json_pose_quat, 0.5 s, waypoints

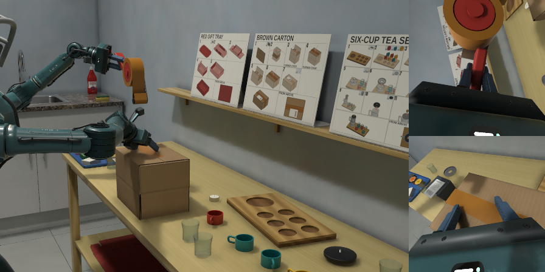R 587 148 208, 60 55 -57, 68 -74 0, 78. L 573 378 491, 87 -43 -26, -6 43 -90, 22. Base. Camera 162 -1493 616, 36 91 -21, 93 -37 1
{"right": {"position": [0.587, 0.148, 0.208], "rotation": [0.166, -0.826, -0.323, -0.431], "gripper": 0.078}, "left": {"position": [0.573, 0.378, 0.491], "rotation": [0.409, -0.291, 0.739, -0.449], "gripper": 0.022}, "base": [0.000, 0.000, 0.000]}

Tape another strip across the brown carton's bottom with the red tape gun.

{"right": {"position": [0.587, 0.146, 0.198], "rotation": [0.162, -0.832, -0.324, -0.421]}, "left": {"position": [0.607, 0.246, 0.511], "rotation": [0.408, -0.294, 0.740, -0.447], "gripper": 0.000}}
